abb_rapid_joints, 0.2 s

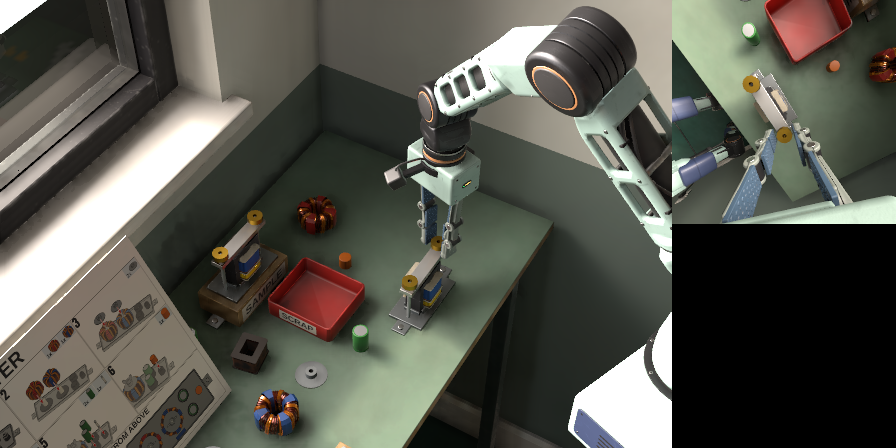R joints -33 33 -32 112 26 42 72, 476 60 866, 0 0 -100, 100 7 0, 31. Torso joints 328. Camera -369 867 2120, 56 -40 -72, -61 -80 -3
MoveAbsJ [-33.2,33.4,-31.6,112.1,25.6,41.7,72.2], vmax, fine, tool0;
g_MoveTo 30.6;
Set_torso [327.5];

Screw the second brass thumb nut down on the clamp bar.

MoveAbsJ [-27.8,31.3,-24.7,112.6,19.9,39.8,49.8], vmax, fine, tool0;
g_MoveTo 37.5;
